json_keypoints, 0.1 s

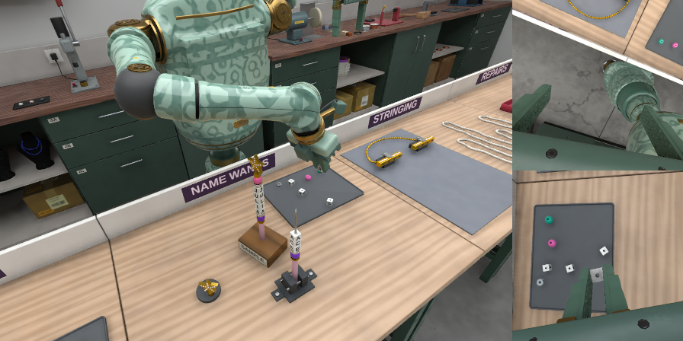R 502 -9 159, -2 42 -91, 100 5 0, 15. L 282 351 395, 0 0 -100, 0 -100 0, 110. Base. Camera 858 -472 564, -65 48 -59, 63 78 -7
{"right": {"points": [504.3, -60.5, 267.7, 484.6, -10.3, 159.1, 519.1, -8.6, 159.1]}, "left": {"points": [282.3, 350.6, 514.5, 282.6, 285.6, 394.6, 282.4, 415.6, 394.5]}, "base": [0.0, 0.0, 0.000]}

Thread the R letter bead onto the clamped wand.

{"right": {"points": [530.4, -88.5, 299.2, 513.9, -37.9, 190.6, 544.6, -37.2, 190.6]}, "left": {"points": [282.3, 350.2, 514.7, 282.5, 285.2, 394.7, 282.3, 415.2, 394.7]}, "base": [-0.1, -0.2, 0.000]}
